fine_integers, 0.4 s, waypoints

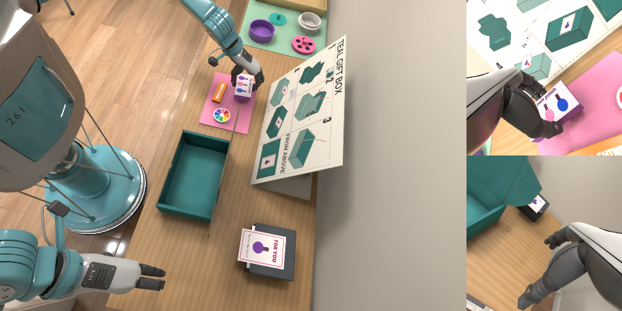R 495 -279 148, 0 0 -100, 100 0 0, 96, tips 15 -12 123, 21 106 124, 4 106 125. L 620 342 53, 0 0 -100, -100 -7 0, 51, tips 15 -12 124, 21 -79 126, 4 -79 125. Base. Camera 631 -239 691, 1 43 -90, 97 21 12
49524,-27941,14811,22212,22217,-7,9600,1500,-1200,12308,2122,10562,12426,403,10631,12533,62013,34218,5346,-22994,21382,44,5146,1547,-1248,12443,2096,-7875,12553,424,-7914,12542,0,0,0

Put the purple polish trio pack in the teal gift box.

49522,-27953,14804,22213,22217,-5,9600,1500,-1198,12309,2123,10560,12426,403,10630,12534,58143,26847,8614,-22997,21397,71,3637,1646,-3855,11995,2074,-6218,12301,444,-7049,12336,9,-4,1
